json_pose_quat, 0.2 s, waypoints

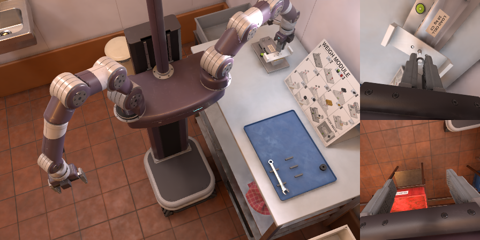R 237 -498 244, 0 0 -100, 0 100 0, 94. L -122 650 139, 0 -1 -100, -34 94 -1, 14. Base. Camera 824 -224 1496, -48 15 -87, 37 93 -4
{"right": {"position": [0.237, -0.498, 0.244], "rotation": [0.000, 0.000, -1.000, 0.000], "gripper": 0.094}, "left": {"position": [-0.122, 0.650, 0.139], "rotation": [0.000, -0.175, 0.985, -0.005], "gripper": 0.014}, "base": [0.000, 0.000, 0.000]}

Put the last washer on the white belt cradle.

{"left": {"position": [-0.122, 0.649, 0.125], "gripper": 0.011}}
